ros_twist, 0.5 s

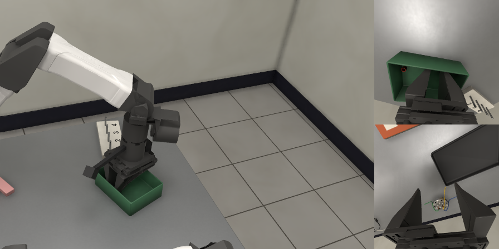R 399 -297 127, 3 3 -100, 4 100 4, 75. L 412 171 18, -6 -3 -100, -47 88 0, 20. Camera 243 -576 853, 31 71 -63, 95 -30 13

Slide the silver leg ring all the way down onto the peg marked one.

right_twist: {linear: {x: 0.000, y: 0.000, z: 0.000}, angular: {x: 0.00, y: 0.00, z: 0.00}}
right_gripper: {position: 0.075}
left_twist: {linear: {x: 0.002, y: -0.002, z: 0.002}, angular: {x: 0.00, y: 0.00, z: 0.00}}
left_gripper: {position: 0.005}
